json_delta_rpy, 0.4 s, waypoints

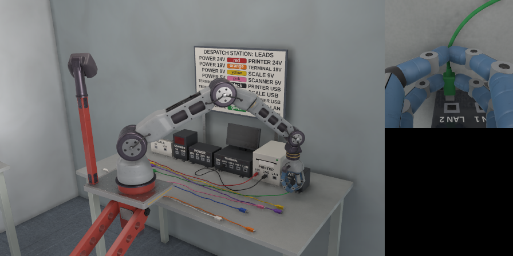R 693 -548 847, 0 -1 -100, 9 100 -1, 0, tips 19 -4 144, 18 6 144, -18 12 146, -18 -12 146. Base. Camera -838 -1025 1661, 80 52 -31, 54 -84 -4

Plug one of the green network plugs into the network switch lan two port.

{"arm": {"position": {"x": 3.2, "y": 0.5, "z": 0.6}, "rotation": {"roll": -0.1, "pitch": -0.1, "yaw": -0.1}, "thumb": {"thumb_x": -0.1, "thumb_y": 15.0, "thumb_z": -8.7}, "index": {"index_x": 0.0, "index_y": -23.9, "index_z": -14.5}, "middle": {"middle_x": 0.0, "middle_y": -30.8, "middle_z": -16.8}, "ring": {"ring_x": 0.0, "ring_y": 31.6, "ring_z": -17.8}}, "base": {"forward": 0.1, "left": 0.0, "turn_left": 0.0}}
